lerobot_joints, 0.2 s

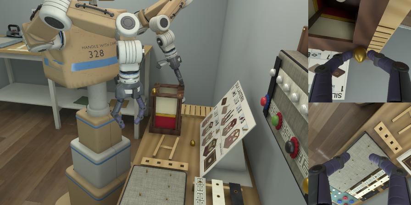R joints 120 13 -131 72 -67 38 72, 481 -237 251, -1 0 -100, 29 96 0, 36, tips 0 -26 146, 0 26 146. L joints 126 14 -122 128 -73 4 152, 360 244 224, 26 28 -92, -72 69 1, 27, tips 0 23 145, 0 -21 146. Torso joints 598. Base. Camera 988 -738 668, -57 70 -43, 77 64 3
{"right_j1.pos": 119.9, "right_j2.pos": 13.0, "right_j3.pos": -130.7, "right_j4.pos": 71.6, "right_j5.pos": -67.3, "right_j6.pos": 37.6, "right_j7.pos": 72.4, "right_grip.pos": 28, "right_thumb_x.pos": 0.0, "right_thumb_y.pos": -26.5, "right_thumb_z.pos": 145.8, "right_index_x.pos": 0.0, "right_index_y.pos": 25.8, "right_index_z.pos": 146.0, "left_j1.pos": 125.9, "left_j2.pos": 13.6, "left_j3.pos": -122.1, "left_j4.pos": 127.9, "left_j5.pos": -72.9, "left_j6.pos": 4.5, "left_j7.pos": 152.1, "left_grip.pos": 21, "left_thumb_x.pos": 0.0, "left_thumb_y.pos": 22.6, "left_thumb_z.pos": 145.4, "left_index_x.pos": 0.0, "left_index_y.pos": -21.0, "left_index_z.pos": 146.0, "t1.pos": 598.4, "forward.pos": 0.0, "left.pos": 0.0, "turn_left.pos": 0.0}

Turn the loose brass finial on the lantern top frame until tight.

{"right_j1.pos": 119.9, "right_j2.pos": 13.0, "right_j3.pos": -130.7, "right_j4.pos": 71.6, "right_j5.pos": -67.3, "right_j6.pos": 37.6, "right_j7.pos": 72.4, "right_grip.pos": 28, "right_thumb_x.pos": 0.0, "right_thumb_y.pos": -27.1, "right_thumb_z.pos": 145.8, "right_index_x.pos": 0.0, "right_index_y.pos": 25.9, "right_index_z.pos": 146.0, "left_j1.pos": 125.7, "left_j2.pos": 14.4, "left_j3.pos": -122.1, "left_j4.pos": 126.7, "left_j5.pos": -72.7, "left_j6.pos": 5.7, "left_j7.pos": 152.3, "left_grip.pos": 23, "left_thumb_x.pos": 0.0, "left_thumb_y.pos": 24.0, "left_thumb_z.pos": 145.9, "left_index_x.pos": 0.0, "left_index_y.pos": -22.6, "left_index_z.pos": 146.0, "t1.pos": 598.4, "forward.pos": 0.0, "left.pos": 0.0, "turn_left.pos": 0.0}
